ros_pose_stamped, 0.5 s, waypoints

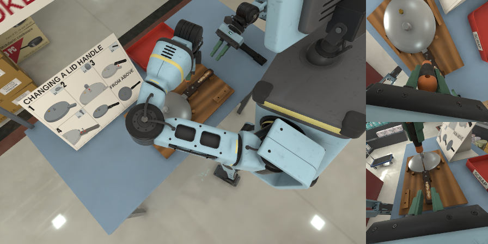R 377 -98 126, 15 83 -53, 98 -18 1, 20. L 406 74 192, -1 0 -100, 55 -83 -1, 33. Base. Camera 147 487 952, 20 -29 -94, -83 -56 0
right_pose: {position: {x: 0.3773, y: -0.0983, z: 0.1264}, orientation: {x: -0.671, y: -0.563, z: -0.372, w: 0.308}}
right_gripper: {position: 0.0204}
left_pose: {position: {x: 0.4062, y: 0.0738, z: 0.1922}, orientation: {x: -0.957, y: -0.290, z: 0.006, w: 0.001}}
left_gripper: {position: 0.0328}
base: {forward: 0.0000, left: 0.0000, turn_left: 0.000}

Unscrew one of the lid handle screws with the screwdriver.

right_pose: {position: {x: 0.3780, y: -0.0984, z: 0.1266}, orientation: {x: -0.671, y: -0.563, z: -0.372, w: 0.308}}
left_pose: {position: {x: 0.4063, y: 0.0752, z: 0.1958}, orientation: {x: -0.791, y: -0.612, z: 0.000, w: 0.002}}
left_gripper: {position: 0.0005}
base: {forward: -0.0002, left: 0.0001, turn_left: 0.000}
